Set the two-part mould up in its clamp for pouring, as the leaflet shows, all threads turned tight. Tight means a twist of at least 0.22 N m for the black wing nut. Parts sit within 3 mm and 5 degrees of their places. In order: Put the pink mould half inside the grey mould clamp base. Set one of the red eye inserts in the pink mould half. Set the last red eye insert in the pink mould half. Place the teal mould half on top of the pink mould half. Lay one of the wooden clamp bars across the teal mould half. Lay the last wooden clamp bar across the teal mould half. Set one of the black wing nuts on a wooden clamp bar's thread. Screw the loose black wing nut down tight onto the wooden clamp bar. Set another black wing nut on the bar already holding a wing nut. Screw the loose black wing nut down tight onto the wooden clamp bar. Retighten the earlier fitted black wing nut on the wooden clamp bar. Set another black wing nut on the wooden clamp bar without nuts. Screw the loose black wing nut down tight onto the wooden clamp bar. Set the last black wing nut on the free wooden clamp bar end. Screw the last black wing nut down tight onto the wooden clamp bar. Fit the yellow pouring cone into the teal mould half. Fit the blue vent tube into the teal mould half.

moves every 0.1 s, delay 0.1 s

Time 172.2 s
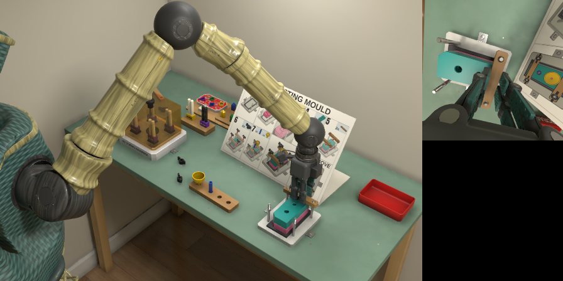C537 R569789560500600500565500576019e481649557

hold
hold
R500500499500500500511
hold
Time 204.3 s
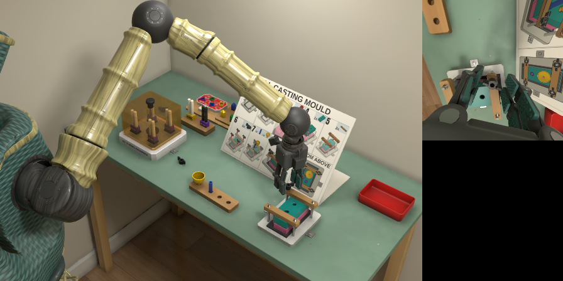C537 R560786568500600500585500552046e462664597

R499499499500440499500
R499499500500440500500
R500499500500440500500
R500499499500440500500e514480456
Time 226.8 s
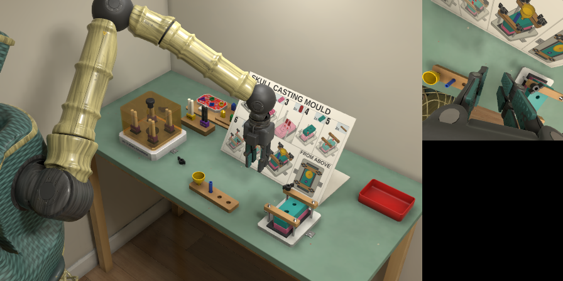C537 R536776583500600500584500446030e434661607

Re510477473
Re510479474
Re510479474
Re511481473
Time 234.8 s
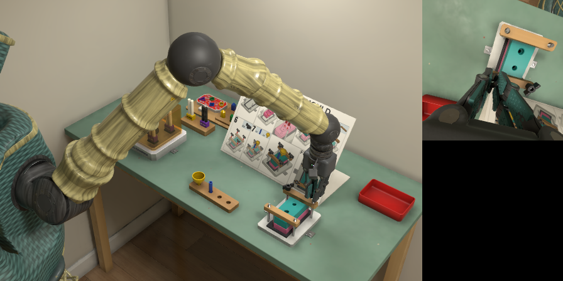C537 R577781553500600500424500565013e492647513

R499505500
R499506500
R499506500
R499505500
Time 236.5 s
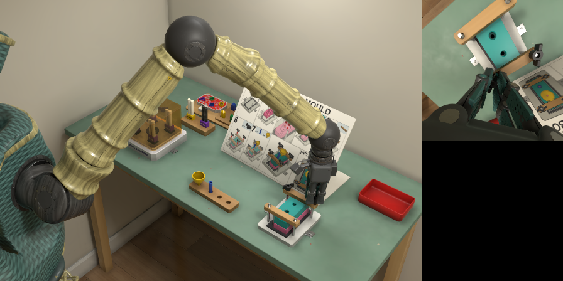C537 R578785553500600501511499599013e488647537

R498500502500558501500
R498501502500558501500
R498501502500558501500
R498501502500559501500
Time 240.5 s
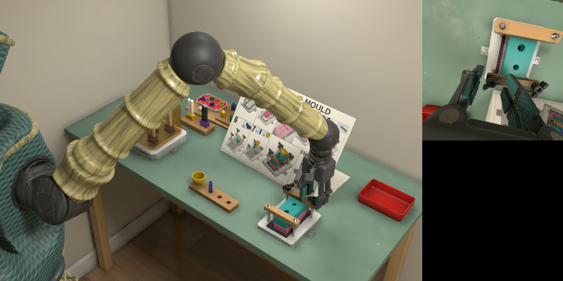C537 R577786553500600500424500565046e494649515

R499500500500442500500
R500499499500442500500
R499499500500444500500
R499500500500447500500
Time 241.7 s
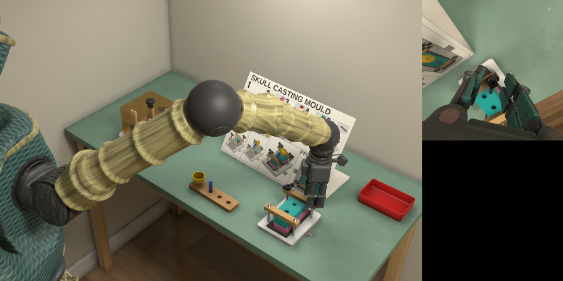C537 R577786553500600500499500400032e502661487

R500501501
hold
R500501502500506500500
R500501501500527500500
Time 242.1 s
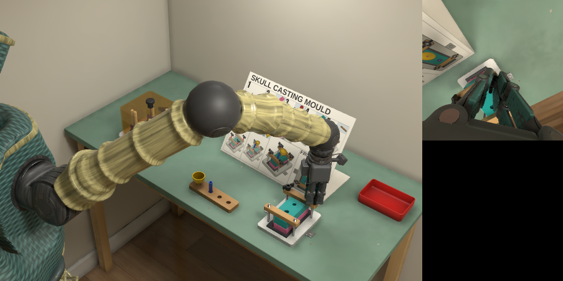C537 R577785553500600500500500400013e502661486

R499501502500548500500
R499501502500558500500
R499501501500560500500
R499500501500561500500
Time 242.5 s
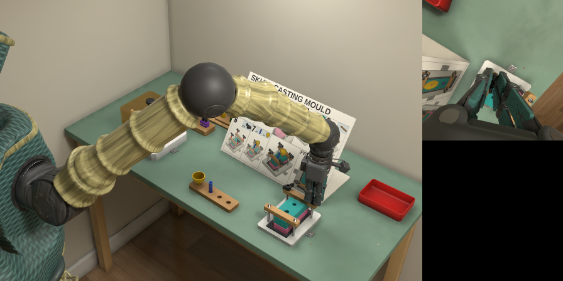C537 R577786553500600500446500416013e499655498

R499500501499561500500
R499500501499560500500
R499500501500560500500
R499500500500560500500
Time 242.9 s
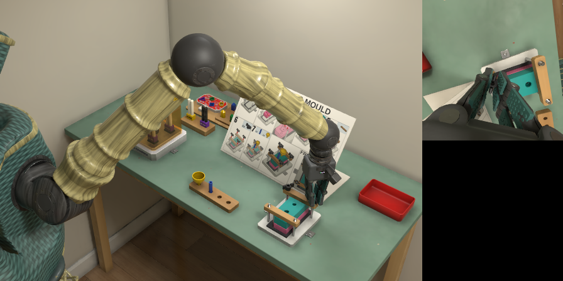C537 R577786553500600500401500489013e493648518

R499500501500560501500e488499554
R499500501500559501500
R499500501499559501500
R499500500499560501500
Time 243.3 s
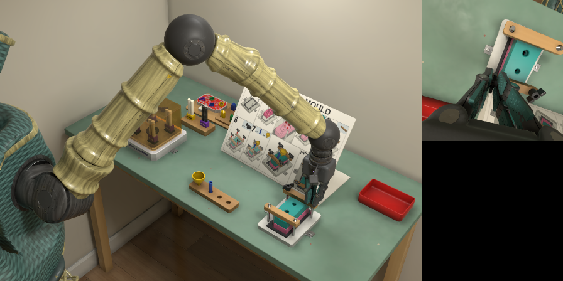C537 R577786553500600501428500569013e488648539

R499500501500560500500
R498500501500559500500
R499500501500559500500
R499500501500559501500e490522550
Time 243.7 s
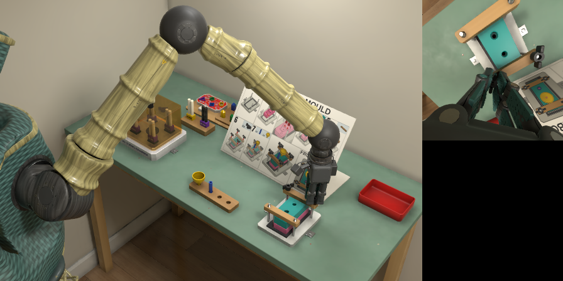C537 R578786552500600501508499600013e484652559

R499500501500559501500
R499500501499559501500
R499501501499559501500
R499501502500559500500
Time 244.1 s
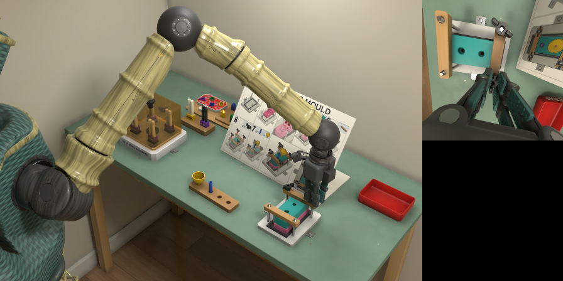C537 R578785552500600501582500558013e480661578

R499501501500559500500e494529537
R499501501500559501500
R499501502500559501500
R499501501500558501500e496531528
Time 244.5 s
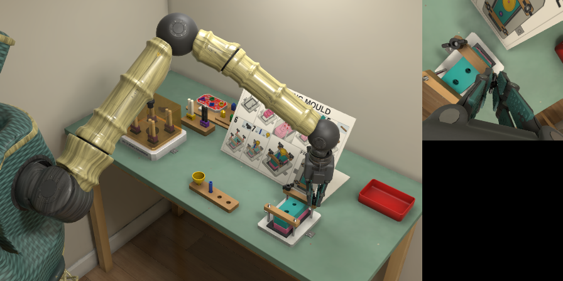C537 R577785552500600500597500474013e478672593

R499501501500557500500
R499501501500556500500e497529522
R499501500500554501500
R499501500500536501500
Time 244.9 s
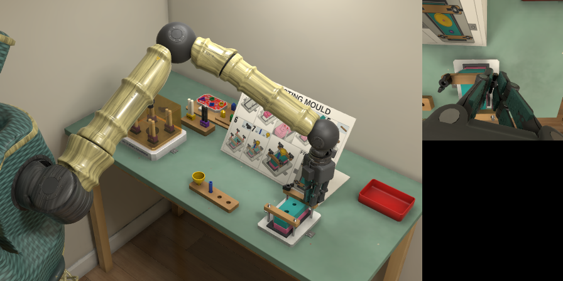C537 R577785552501600500544500410013e476684603

hold
hold
hold
R499501500500500500533
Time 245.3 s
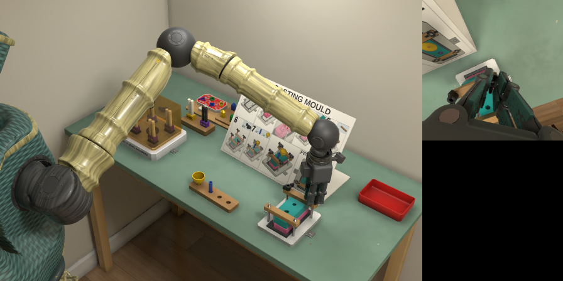C537 R577785552500600500514500401013e476688605

hold
hold
hold
hold
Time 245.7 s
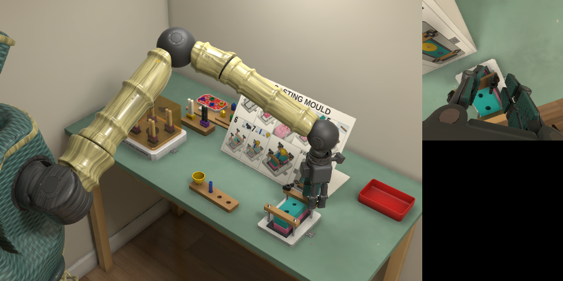C537 R577786552500600500514500401046e476688606

hold
R499499500500490500500
R499499500500468500500e501488492
R500499500500452500500
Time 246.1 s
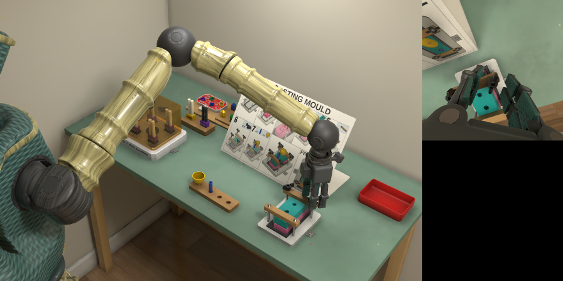C537 R577786552500600500525500403046e476687605

R500499500499446500500
R499499500499445499500e501475481
R499499501500444499500
R499499501500443500500e504473474
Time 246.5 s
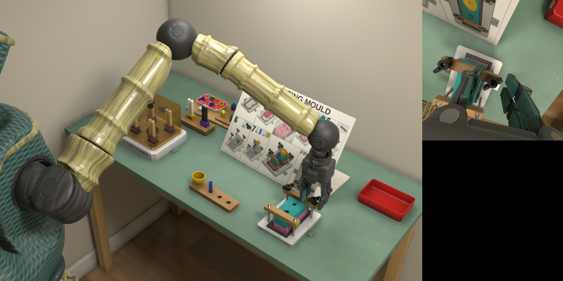C537 R577786552500600500587500451046e477678598

R500498500500441500500
R500499500500440500500e505473468
R499499500500440499500
R499499500500440499500
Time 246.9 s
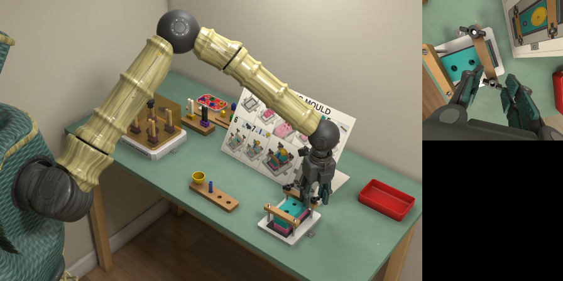C537 R577786552500600500593500536046e479666585

R499498500500440500500
R500499500499440500500e508479460
R500499500499440500500
R499499500500440500500
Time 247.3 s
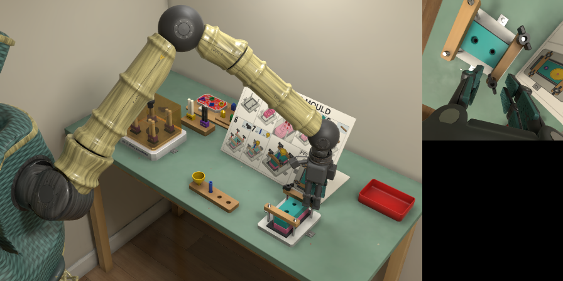C537 R577786553500600500531500595046e482655568

R499499500500440500500e509485454
R500499499500440499500
R500499501500440500500
R499500500500441500500e511495453
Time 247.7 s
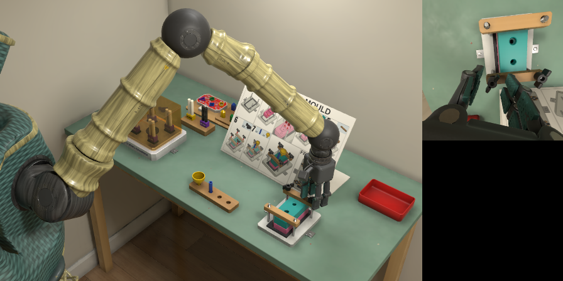C537 R577786553500600500444500583046e486649548

R499500499500440500500
R499499500500440500500
R500499500500440500500
R499500500500440500500
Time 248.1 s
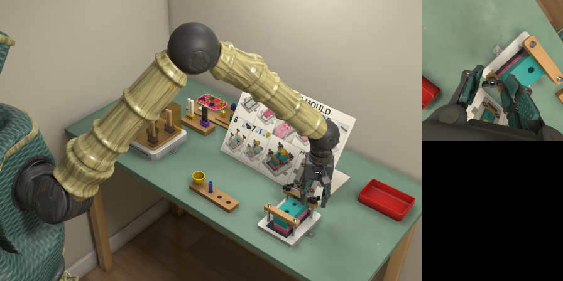C537 R577786553500600500400500508046e491648527

R499500500500441499500
R499499501500441499500e512511455
R499499500500440500500
R500500500500440500500
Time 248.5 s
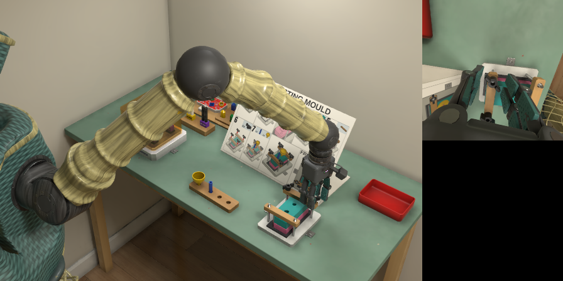C537 R577786553500600500431500428046e496652506

R500500500500443500500
R500500500500446500460e510519467
R499499501500461500460
R498499501500482500460
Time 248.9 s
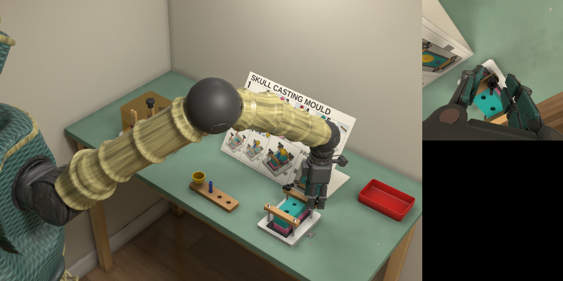C537 R578786553500600500506500400042e502660488

R497498501500496500466
R498498501
hold
hold
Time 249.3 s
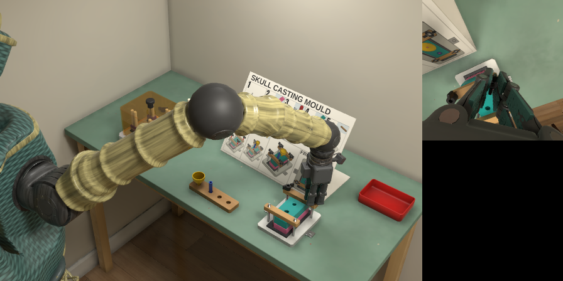C537 R577786553499600500514500401013e502661486

hold
R499498502500524500500
R499498502500548500500
R498498502499557499500
R499498501499557499500
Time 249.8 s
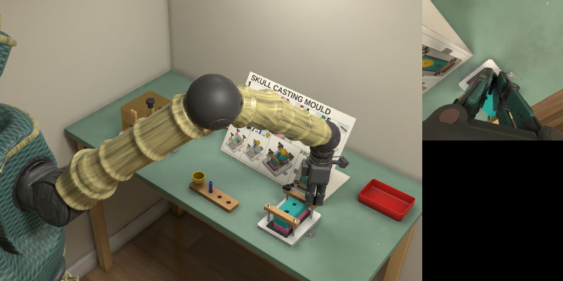C537 R577787553499600501480501402013e500657493

R499498502500557500500
R499498502500558500500
R499498502500558500500
R499498502500557500500e488492549
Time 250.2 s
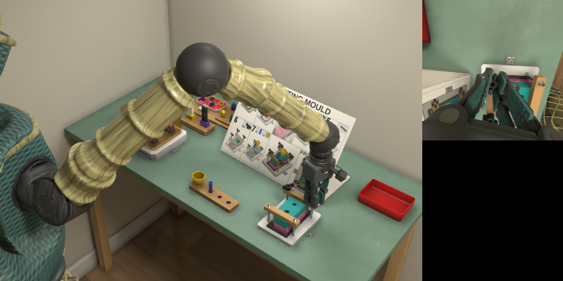C537 R577787553500600500413500450013e495650512

R499498502500557500500
R499497502500558500500
R499497502500558500500
R499497502500557501500
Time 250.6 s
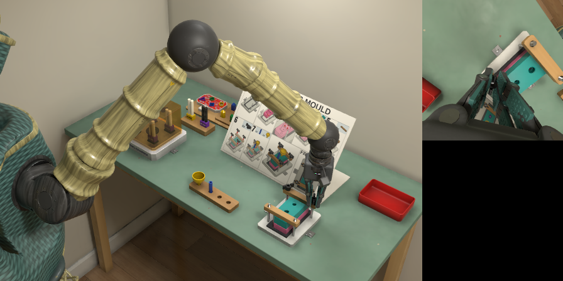C537 R577787553500600500405500532013e490647532

R499497502501557500500e489506548
R499497502500558500500
R499497501500558500500
R499497501500557500500
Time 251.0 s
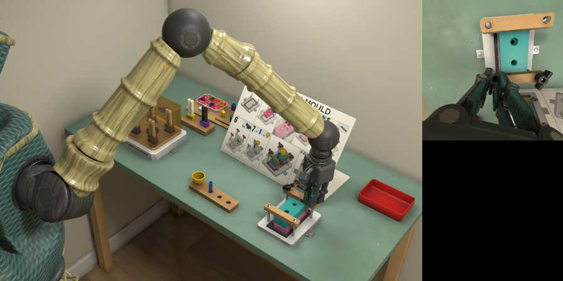C537 R577787552500600500462500593013e485650552

R499497501500557500500
R499497501500557500500e490520546
R499497501500558500500
R499497501500558500500
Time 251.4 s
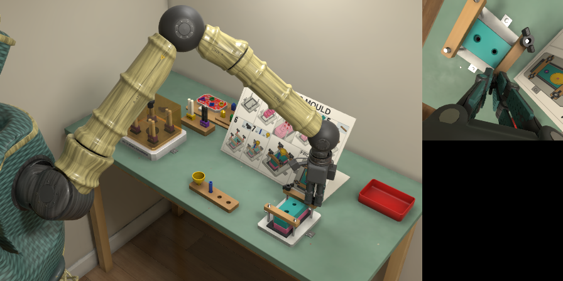C537 R577787552500600500544500590013e482657570

R499497500500557500500e493526538
R499497500500557500500
R499497500500557500500
R499497500500557501500e496529532
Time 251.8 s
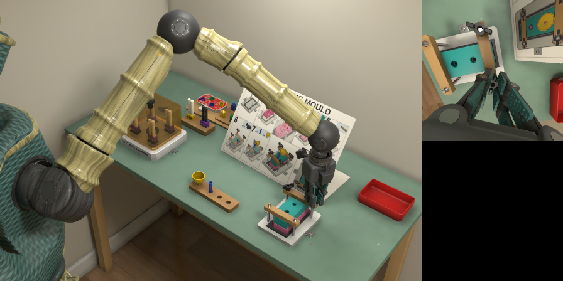C537 R577786552500600500597500525013e479667587

R499497500500557501500
R499497500500558500500
R499497500500557500500e496528523
R499497500500555500500
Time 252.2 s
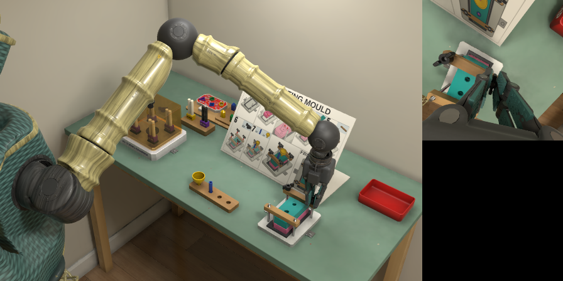C537 R578786552500600501583500444013e477679598

R499497500499554501500e498526519
R499497500499553501500
R499497500500536500500e499517511
R499497500500515500500
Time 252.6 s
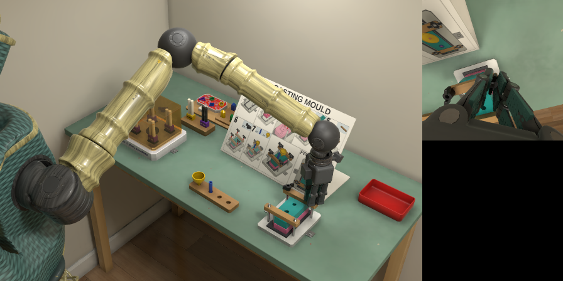C537 R578786552500600500517500401013e477690606

hold
hold
R499497500500500500533
hold
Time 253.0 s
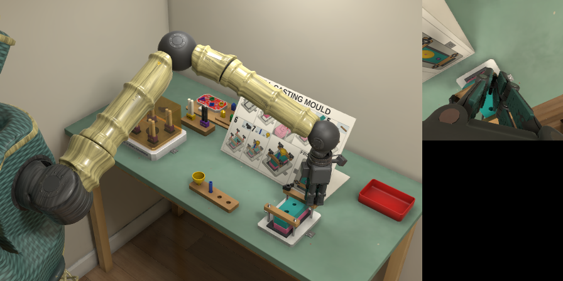C537 R578786552500600500503500400013e476692608

hold
hold
R499501499500498500500
R499500499500481500500
